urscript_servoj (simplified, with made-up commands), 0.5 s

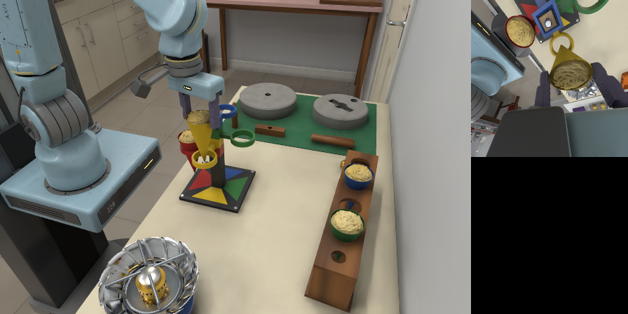R joints 18 3 21 122 -19 64 -87, 404 16 238, 1 -1 -100, 96 -27 1, 57. Torso joints 469. Base. Camera 687 -497 568, -27 75 -61, 95 32 -3
servoj([0.3058, 0.0478, 0.3702, 2.1366, -0.3347, 1.1197, -1.5244])
rq_move(52)
set_torso([0.469])
set_base([0.000, 0.000, 0.0000])

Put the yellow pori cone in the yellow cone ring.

servoj([0.2820, 0.1540, 0.3625, 2.2543, -0.3124, 0.8653, -1.3903])
rq_move(54)
